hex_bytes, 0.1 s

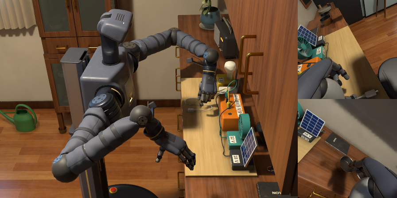R 47 1001 1084, 0 100 0, 99 0 -16, 96, tips 15 -12 123, 21 106 124, 4 106 125, -13 107 122, -28 104 102. L 196 1160 1669, -25 97 7, -6 -8 99, 23, tips 15 -20 125, 15 -73 126, 6 -43 74, -10 -40 66, -22 -39 59. Base. Camera 2130, -2 56 83, 100 4 0

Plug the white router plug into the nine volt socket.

80080080080080080000080080080080080080080080080080080080080080080080C8478528038BD867C1D800800800800800800800800800800800800800800800800800800
